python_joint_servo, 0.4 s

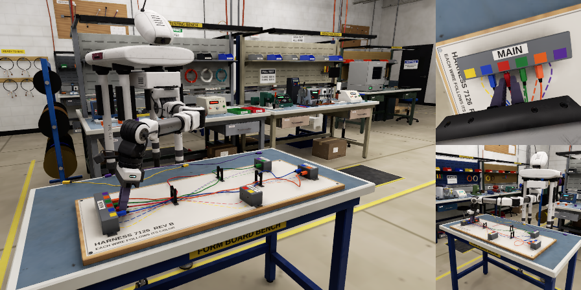R joints 10 89 87 62 85 80 33, 720 -483 54, -6 -25 -97, -97 25 -1, 11. Torso joints 613. Base. Camera 1487 -807 437, -71 66 -25, 68 73 -1
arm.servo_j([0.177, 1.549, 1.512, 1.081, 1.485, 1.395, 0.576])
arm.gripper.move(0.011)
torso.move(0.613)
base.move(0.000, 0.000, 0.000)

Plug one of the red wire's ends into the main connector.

arm.servo_j([0.204, 1.547, 1.511, 1.056, 1.485, 1.386, 0.577])
arm.gripper.move(0.000)
